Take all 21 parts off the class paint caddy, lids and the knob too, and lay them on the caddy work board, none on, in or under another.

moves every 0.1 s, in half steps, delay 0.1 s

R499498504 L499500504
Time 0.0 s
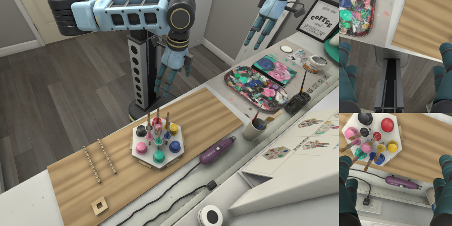C553 R512602360500600500560500580112t519434631i519566631m481566631r481434631e439562376 L592583405500600500440500420112t519566631i519434631m481434631r481566631e589553478

B500498499
B499491495
B497483490
B495474486
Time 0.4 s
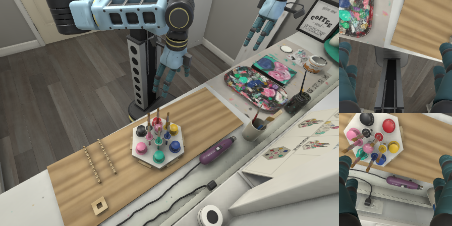C553 R510602358499600500561501579112t519434631i519566631m481566631r481434631e437562376 L591584403500600500439500421112t519566631i519434631m481434631r481566631e588553476

B494466482
B493459478
B492454474
R496500501 B491449472
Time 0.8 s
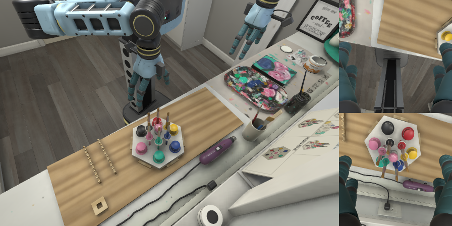C553 R490602347500600500565500576112t519434631i519566631m481566631r481434631e421562369 L573584387500600500434500424112t519566631i519434631m481434631r481566631e577553462

B491446470
B490443468
B489442468
B489443468
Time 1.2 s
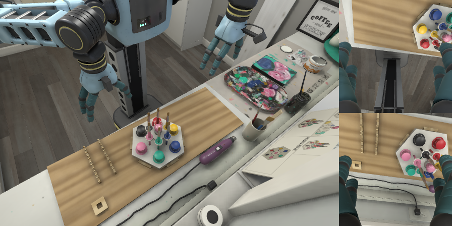C553 R458602331500600500572500569112t519434631i519566631m481566631r481434631e392562361 L545584363500600500428500431112t519566631i519434631m481434631r481566631e556553439

B490445469
B491447471
B492451474
B493457476
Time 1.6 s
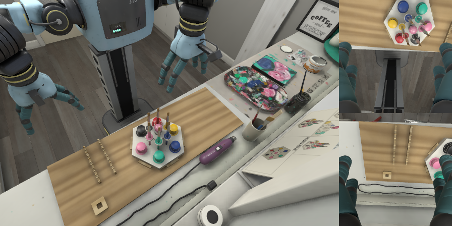C553 R425602320500600500578500562112t519434631i519566631m481566631r481434631e362562355 L515584344500600500422500438112t519566631i519434631m481434631r481566631e533553417

B494464479
B495471484
B496479489
B498488493
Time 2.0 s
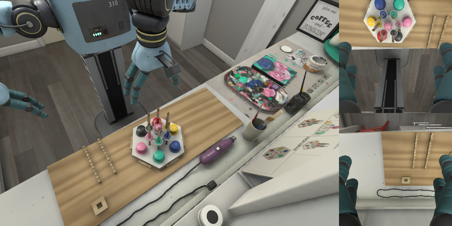C553 R404602314500600500582500558112t519434631i519566631m481566631r481434631e342561353 L495584333500600500418501442112t519566631i519434631m481434631r481566631e516553404

hold
hold
hold
hold
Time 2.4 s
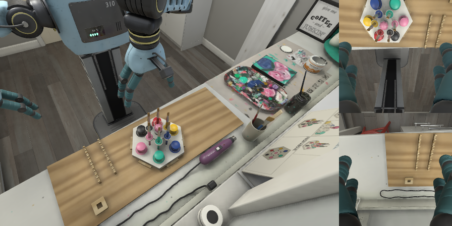C553 R403602314500600500582500557112t519434631i519566631m481566631r481434631e338561352 L493584332500600500418500443112t519566631i519434631m481434631r481566631e513553402

hold
hold
hold
hold
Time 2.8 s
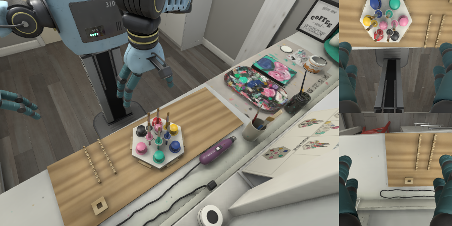C553 R402602313500600500582500557112t519434631i519566631m481566631r481434631e338562352 L492584331500600500418500443112t519566631i519434631m481434631r481566631e512553401

hold
hold
L499498504
hold
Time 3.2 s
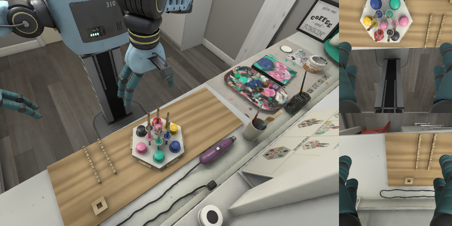C553 R402602313500600500582500557112t519434631i519566631m481566631r481434631e338562352 L493584331500600500418500443112t519566631i519434631m481434631r481566631e513553401

Rt500502500i500498500m500498500r500502500 Lt500498500i500503500m500502500r500497500
Rt500512500i500488500m500488500r500512500 L506500509500494502500t500488500i500512500m500512500r500488500
L516502515500486502500t500488500i500512500m500512500r500488500e519494510
Rt500511500i500489500m500489500r500511500 L532504526501470506500t500489500i500511500m500511500r500489500e541494522
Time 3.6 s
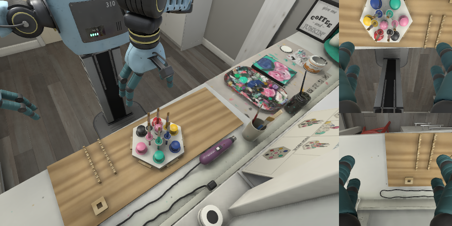C553 R402602313500600500582500557101t519442632i519559632m481559632r481441632e338562352 L493584332500600500419500442101t519559632i519441632m481440632r481559632e513553402

Rt500511499i500490499m500490499r500510499 L550506540502454509500t500489500i500511500m500511500r500489500
Rt500511500i500489500m500489500r500511500 L562508548502440511500t500489500i500511500m500511500r500489500
Rt500511500i500489500m500489500r500511500 L568510553502436513500t500489500i500511500m500511500r500489500
Rt500512500i500488500m500488500r500512500 L568510553502434513500t500489500i500511500m500511500r500489500
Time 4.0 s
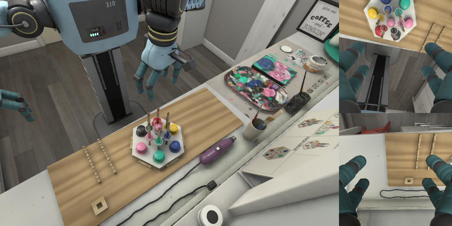C553 R402602313500600500582500557075t519455631i519546631m481546631r481454631e338562352 L502585338495600500439497421074t519545631i519454631m481454631r481546631e523553407

Rt500512500i500489500m500489500r500511500 L567510555504432513500t500489500i500511500m500511500r500489500
Rt500512500i500489500m500489500r500511500 L568508553504432513500t500489500i500511500m500511500r500489500
Rt500512500i500488500m500488500r500512500 L568508553504432513500t500488500i500512500m500512500r500488500
Rt500512500i500488500m500488500r500512500 L568510553504434513500t500488500i500512500m500512500r500488500
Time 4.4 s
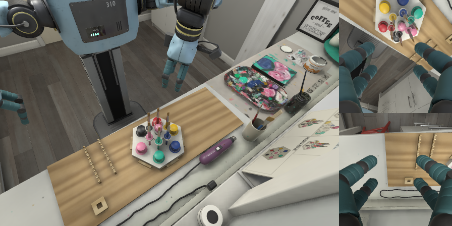C553 R402602313500600500582500557047t519470631i519534631m481534631r481466631e338562352 L513587347488599497476494403048t519531631i519466632m481466632r481534632e537556418

Rt500506500i500488500m500488500r500512500 L568510553504434513500t500494500i500512500m500512500r500488500
Rt500504500i500494500m500494500r500506500 L568510553504436513500t500495499i500506499m500506499r500494499
Ri500498499m500498499r500502499 L568508553502434513500
Ri500498500m500498500r500502500 L566510553502434513500t500492498i500508497m500508497r500492497
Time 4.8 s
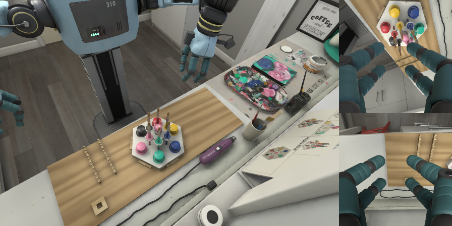C553 R402602313500600500582500557027t519479631i519522631m481522631r481478631e338562352 L525589355482598492517495402027t519521631i519478631m481478631r481522631e546559430

Ri500498500m500498500r500502500 L566510553502436513500t500499500i500502500m500502500r500498500
L555508545502446511500t500496499i500509498m500509498r500491498
L539506534503462507500t500503501i500498501m500499501r500502501
L521502520503478505500m500498501
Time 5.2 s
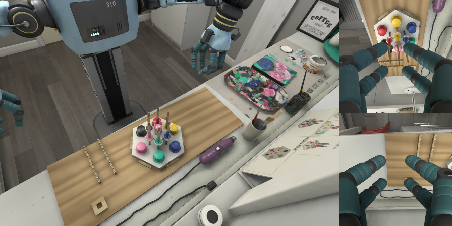C553 R402602314500600500582500557024t519480631i519521631m481521631r481479631e338562352 L536590364479597485552498415017t519517630i519484630m481483630r481516630e552562443

hold
Lr500502501
hold
hold
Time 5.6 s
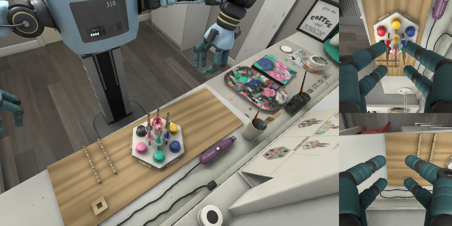C553 R402602313500600500582500557024t519480631i519520631m481520631r481480631e338562352 L538591365479597485558500418024t519520631i519480631m481480631r481520631e553563446

hold
hold
hold
R497498506 L499498504
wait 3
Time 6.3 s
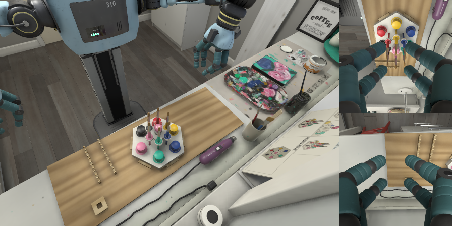C553 R402602314500600500582500557024t519480631i519520631m481520631r481480631e338563352 L538591365479597485557500418024t519520631i519480631m481480631r481520631e553563446

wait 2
R500500502500498498500
R500502500503496494500
R503506496506492489500e496522497
R507510493508488481500e496530497
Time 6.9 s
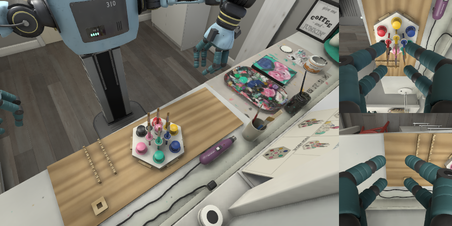C553 R402602314502600501581498558024t519480631i519520631m481520631r481480631e338564352 L538591365479597485557500418024t519520631i519480631m481480631r481520631e553562446

R514514490509480475500e497544493
R526516489510472469500e504554487
R543518490510464465500e515564476 Le498500498
R561518491509456463500e527568466
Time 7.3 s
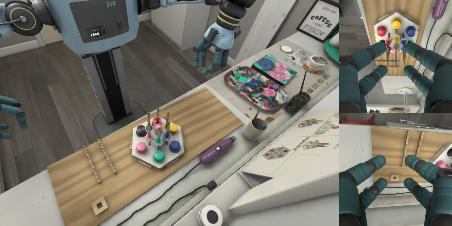C553 R406605311517598509571482568024t519480631i519520631m481520631r481480631e337570351 L538591365479597485557500418024t519520631i519480631m481480631r481520631e553563446

R581512492505448460500e543562455
R601506494501440462500e558556448
R616496499496432465500e574540440
R625486507490426468500e587518437
